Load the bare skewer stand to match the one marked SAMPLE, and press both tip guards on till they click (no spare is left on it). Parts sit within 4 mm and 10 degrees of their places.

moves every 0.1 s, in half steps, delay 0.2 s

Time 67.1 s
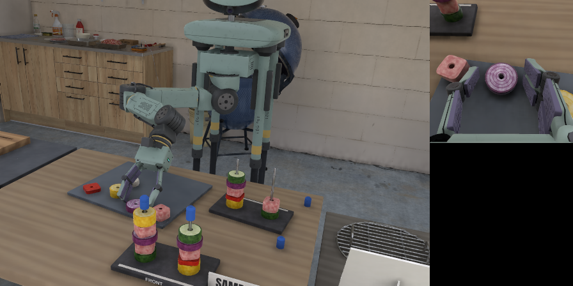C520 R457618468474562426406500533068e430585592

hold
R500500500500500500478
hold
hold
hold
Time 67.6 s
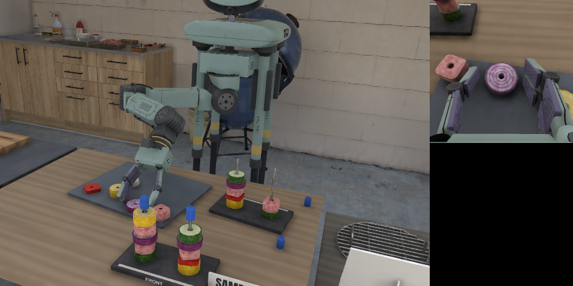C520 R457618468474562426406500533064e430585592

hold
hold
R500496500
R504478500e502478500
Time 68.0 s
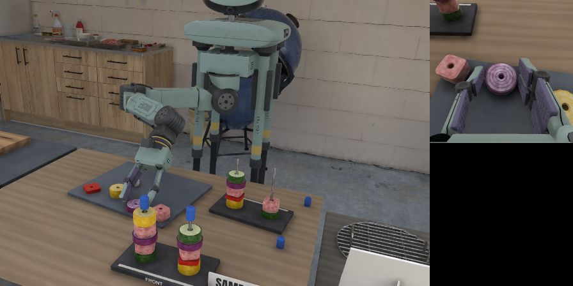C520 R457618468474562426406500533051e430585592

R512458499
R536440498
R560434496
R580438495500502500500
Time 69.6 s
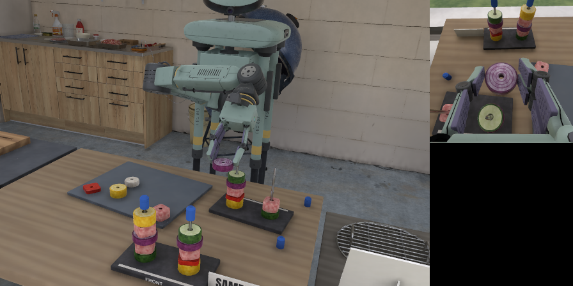C520 R514585466471563428407500538051e460560562

R597490502498502500500
R581498503
R563504503
R532506501500500500500
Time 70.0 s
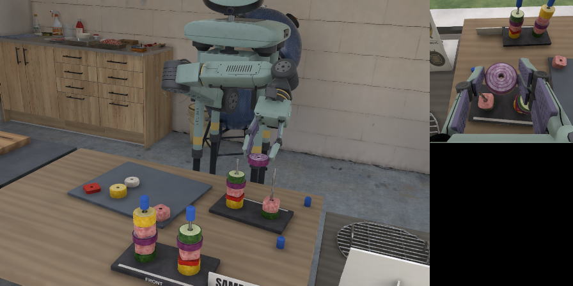C520 R535581465469563428408500539051e476556553

hold
hold
hold
R500506500
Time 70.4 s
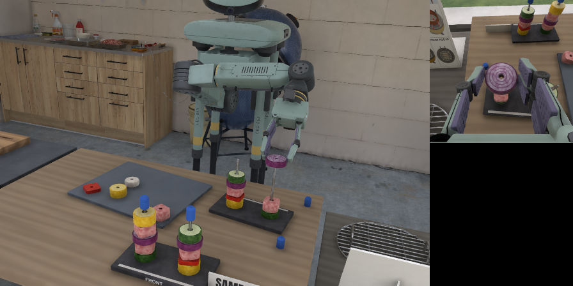C520 R544581466469563428408500540051e483556550

R500512500
R500518500
R500520500
R500526500
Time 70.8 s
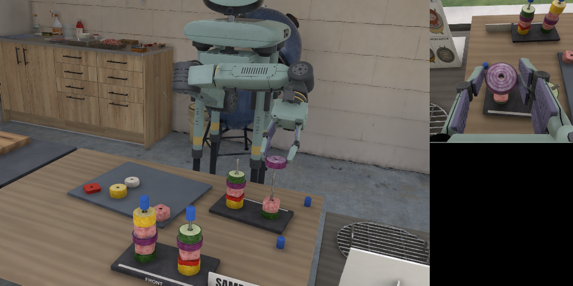C520 R544583466469563428408500540051e483557550

R500534500
R500548500
R500562500
R500572500
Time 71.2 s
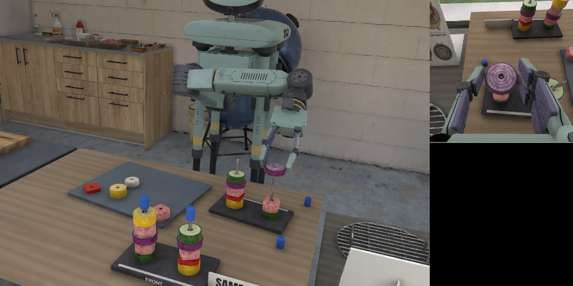C520 R544589466469563428408500540051e482560549

R500568500
R500552502
R500530502
R500514500
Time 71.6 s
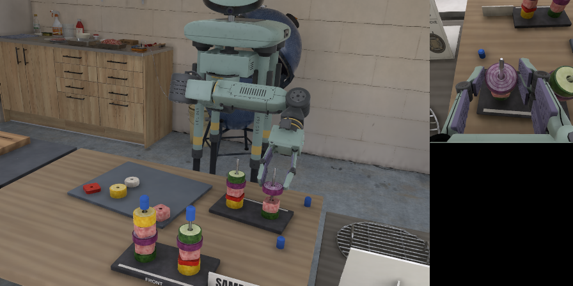C520 R544603466469563428408500540051e481566547

R500508500
hold
hold
hold
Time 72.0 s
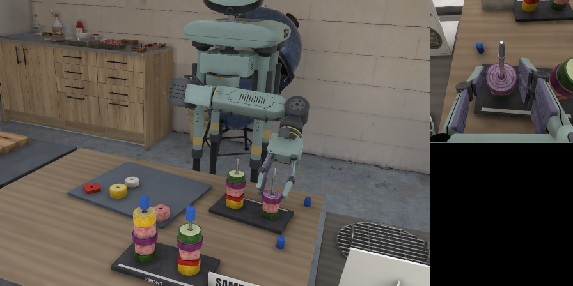C520 R544606466469563428408500540051e480567547

R500500500500502500515
hold
hold
hold
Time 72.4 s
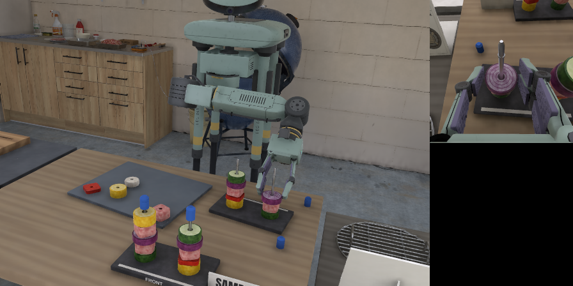C520 R544607466469563429408500540055e481567547

hold
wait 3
R500478500500500500496
R498452496
R486428485500502500500
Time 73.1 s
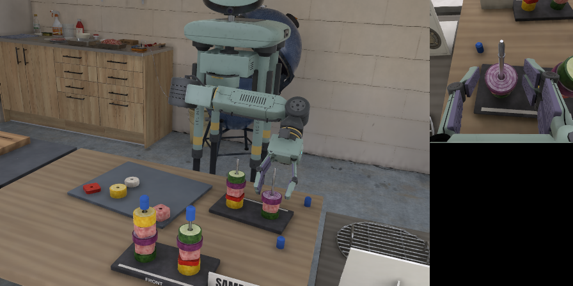C520 R544606466469563429409500540066e481566547

R471422471498506502500
R446430462496510502500
R424452462496510502500
R404472468496510502500
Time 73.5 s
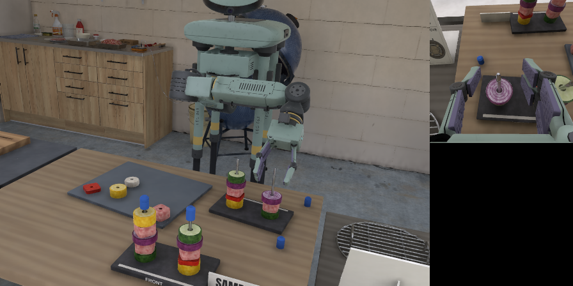C520 R541594463467562429409500542062e481561548

R399488479496512500500
R398502487496512502500
R397512495496512502500
R396522501496512502500
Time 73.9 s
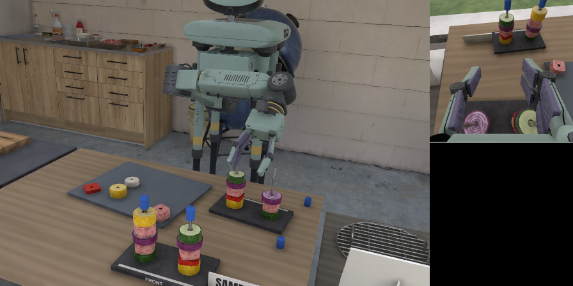C520 R520587456460560431414500550062e472559554

R398528505496512502500
R402536508496512502500
R405546512496512502500
R411556514496512502500
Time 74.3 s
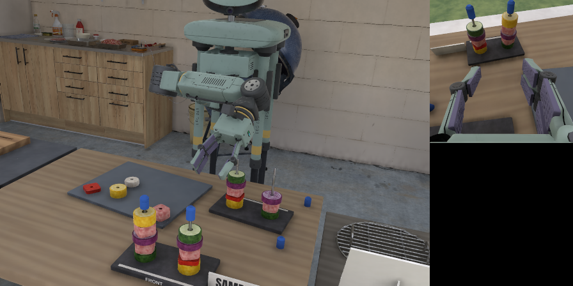C520 R501590457454558433417500556062e463561559

R421560512496510502500
R441558512498508502500
R461548508500506502500
R480528504
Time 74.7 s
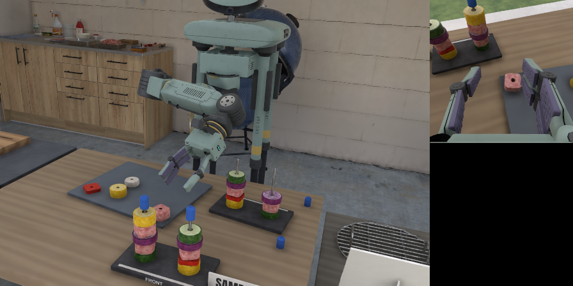C520 R482601459448555435422500563062e453567565

hold
R498500502
hold
R500502500500500500492
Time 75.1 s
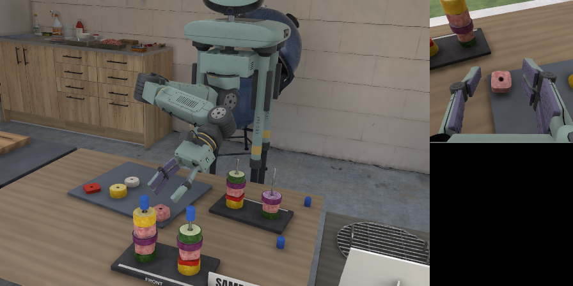C520 R477608461445555436424500565062e450570567

R498512496
R495524492e500506498
R493534491
R493534493498498500500
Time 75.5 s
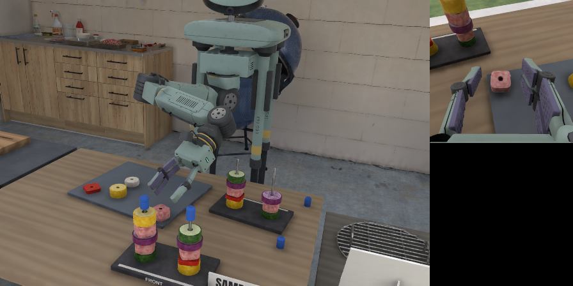C520 R476610460445555436424500565055e450571566

R495530494
R495522494
R498516496
R498510498
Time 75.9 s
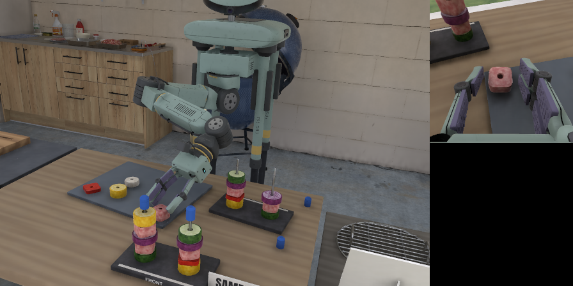C520 R475616459446554436423500564054e449574566

R500504500
hold
hold
R500500500500500500478
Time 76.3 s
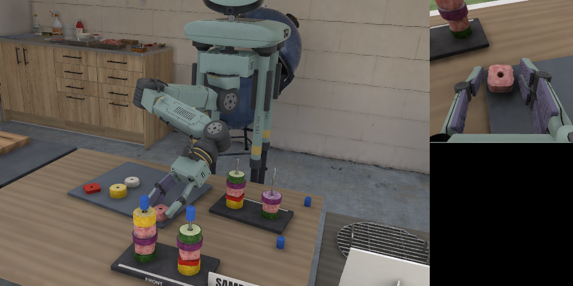C520 R475618458446554436423500564054e449574566

hold
hold
hold
hold
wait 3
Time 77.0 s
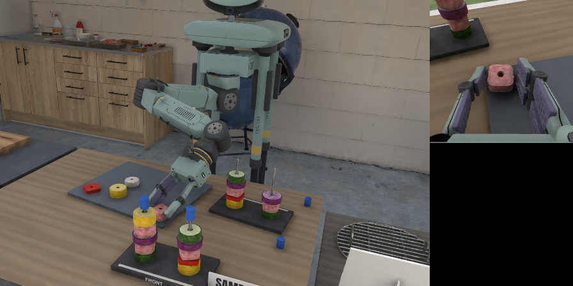C520 R475618458446554436423500564039e449574566

hold
hold
R502488500
R506464499
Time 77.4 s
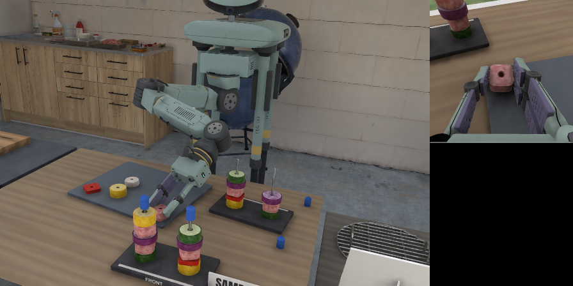C520 R475618458446554436423500564036e449574566

R525440503
R549424507502496500500
R573424508502492500500
R586428511500490500500
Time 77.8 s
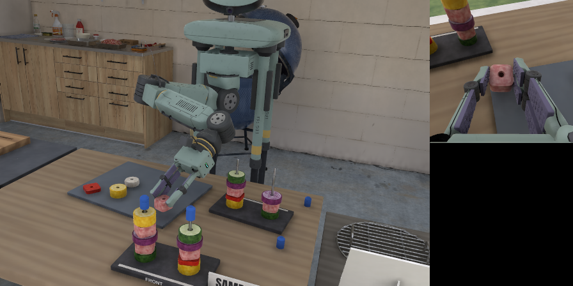C520 R480607459447554435423500563035e452569565

R594436512500488500500
R598442514500486500500
R600448513500486500500
R600450513500488500500
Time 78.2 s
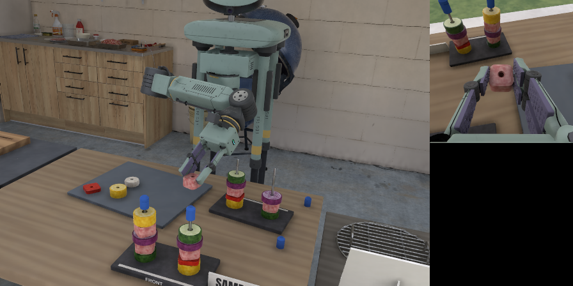C520 R499593461453555431417500556035e459562561

R602454511500488500500
R606460511500486500500
R608468513500486500500
R610474512500488500500
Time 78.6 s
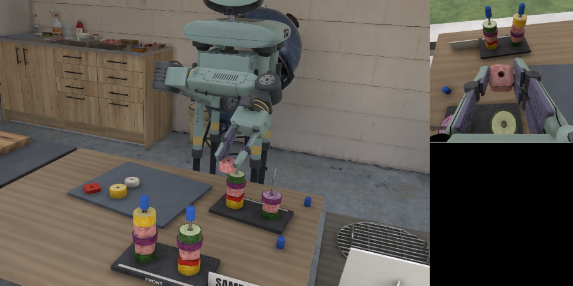C520 R518585463458555427413500550035e466558558

R598486510500490500500
R579498506498492500500
R549504503
R522502502500498498500
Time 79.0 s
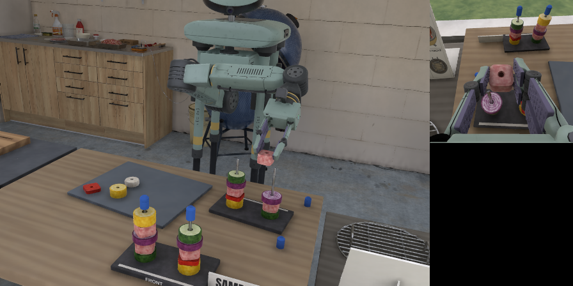C520 R540580465464555424409499542035e479555552

hold
hold
hold
R502508500
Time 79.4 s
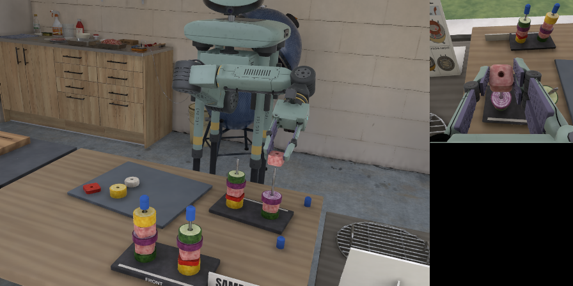C520 R544581466465555424409500541035e483555550

R500514502
R500520502
R498522500
R500526500
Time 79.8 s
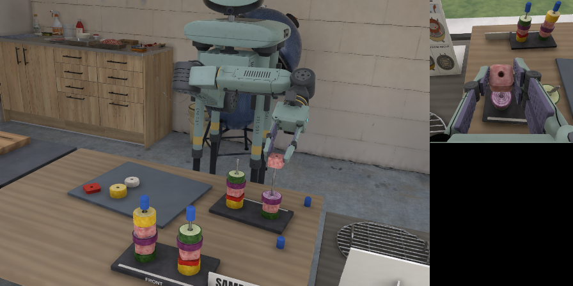C520 R544583466466555424409500541035e483556550

R500532500
R500540500
R500548500e498512496
R500554500e499516494
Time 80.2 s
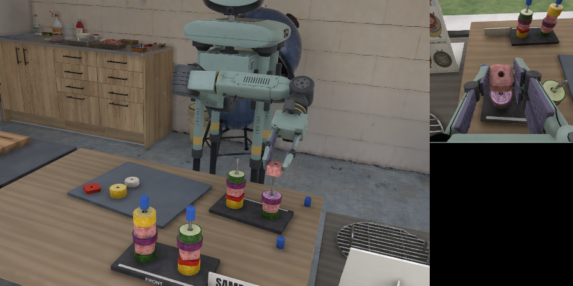C520 R544589466466555424409500541035e482558549

R502552500
R500540500
R500528500
R500514500
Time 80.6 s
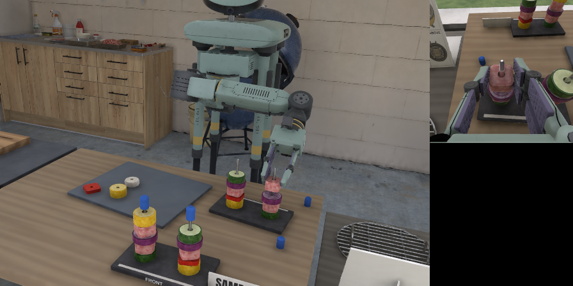C520 R544599466466555424409500541035e482562548

R500508502
hold
hold
hold
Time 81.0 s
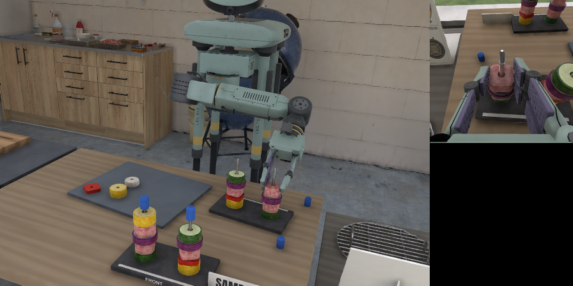C520 R544602466466555424409500541035e482564547

R500500500500500500516
hold
hold
hold
hold
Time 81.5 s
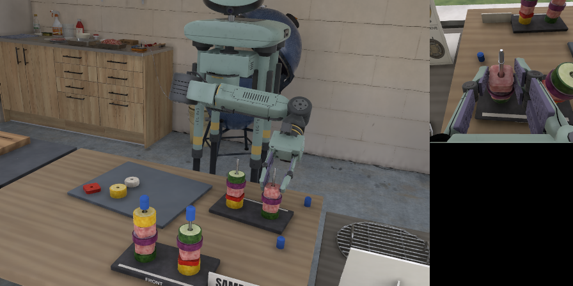C520 R544602466466555424409500541042e482564547

hold
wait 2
R504484518500500500510
R504466538
R488454562
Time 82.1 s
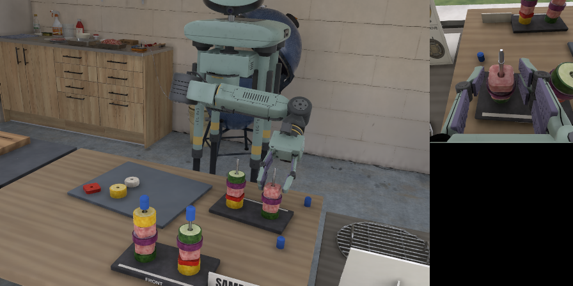C520 R544602466466555424409500541052e482563548

R462456574
R431468572
R412482560502498500500
R398496547
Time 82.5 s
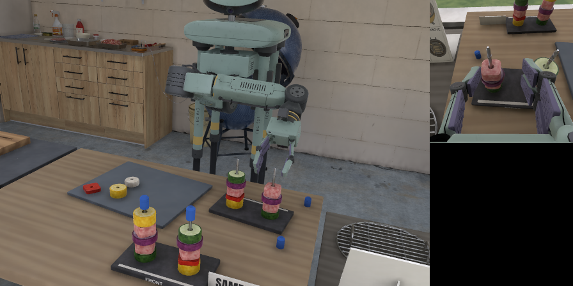C520 R541594477466554423409500541062e476559552

R393504538
R391508530502500500500
R388512522502498500500
R385516514
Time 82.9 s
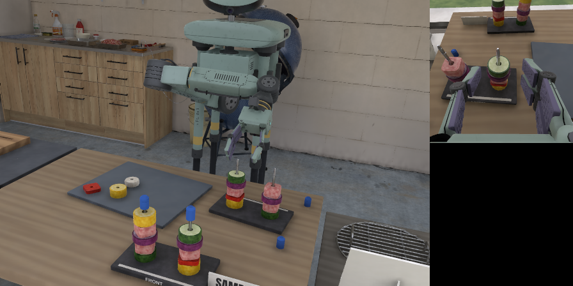C520 R522593489467555423408500540062e457558565

R388516508500498500500
R390518504
R387520500500498500500
R389522496
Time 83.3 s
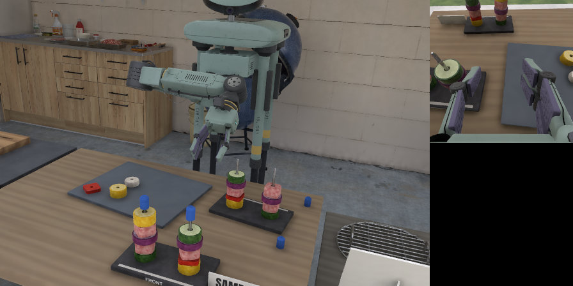C520 R495596492469555423407500538062e436565589

R389524494502498500500e463530582
R392526489e470528574
R390524488500498500500e475530569
R394526485
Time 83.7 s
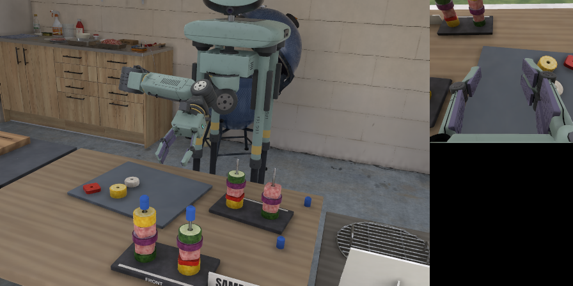C520 R472601492470556423407500537062e427572606

R394528485
R412524487500498500500
R430518489
R461510494
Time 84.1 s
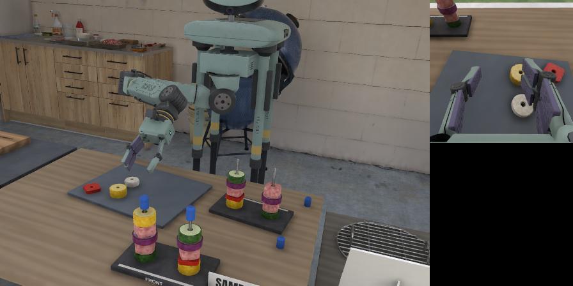C520 R450606489471556423407500536062e424579616

hold
hold
hold
hold
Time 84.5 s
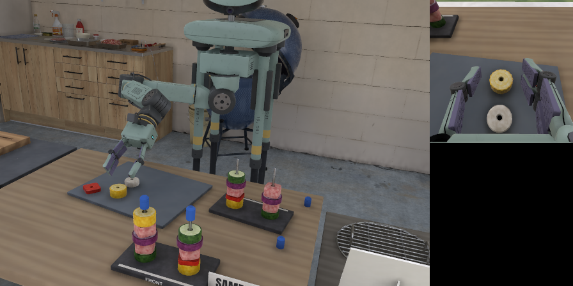C520 R443608488471556422406500535062e424581618

R500512496
R497526492
R497534488e499516492
R497534490e501514490
R497528492e500510496
